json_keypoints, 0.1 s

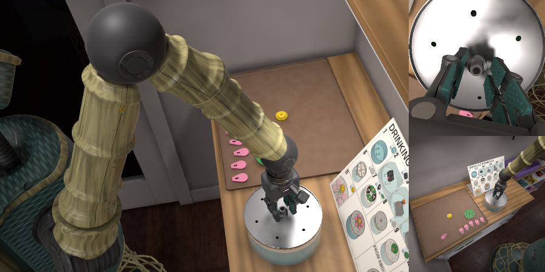R 521 -372 132, 0 0 -100, -96 29 0, 35. Base. Camera 90 -832 1142, 33 59 -74, 76 -63 -16
{"arm": {"points": [520.9, -372.5, 251.7, 547.6, -380.0, 131.7, 494.6, -363.9, 131.7]}, "base": [0.0, 0.0, 0.000]}

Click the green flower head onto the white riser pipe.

{"arm": {"points": [518.6, -371.5, 275.4, 545.3, -379.0, 155.4, 492.3, -362.9, 155.4]}}
